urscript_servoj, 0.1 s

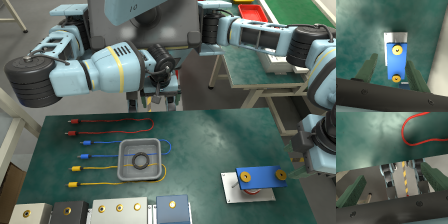R joints 144 6 -93 122 105 -79 115, 305 33 48, 0 1 -100, 0 -100 -1, 110. L joints 149 39 -94 66 103 -107 -78, 615 322 195, -1 -1 -100, 96 -28 0, 56. Torso joints 266. Base. Camera 740 -3 644, -55 8 -83, 11 99 2
servoj([2.5169, 0.1017, -1.6314, 2.1346, 1.8331, -1.3713, 1.9995]) # right
rq_move(0) # right
servoj([2.5919, 0.6774, -1.6364, 1.1531, 1.7944, -1.8647, -1.3561]) # left
rq_move(125) # left
set_torso([0.266])
set_base([0.000, 0.000, 0.0000])

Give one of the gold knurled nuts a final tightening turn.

servoj([2.5159, 0.1016, -1.6325, 2.1342, 1.8320, -1.3707, 1.9991]) # right
servoj([2.6576, 0.7458, -1.6118, 1.2770, 1.8386, -1.9289, -1.2798]) # left
rq_move(91) # left
